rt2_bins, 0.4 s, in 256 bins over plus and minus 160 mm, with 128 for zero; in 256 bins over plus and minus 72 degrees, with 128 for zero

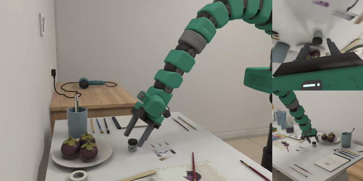R 783 53 50, 51 3 -86, -43 87 -22, 60. Camera 994 745 385, -29 -93 -22, -96 29 3

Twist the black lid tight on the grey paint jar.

0 128 129 129 108 149 181 115
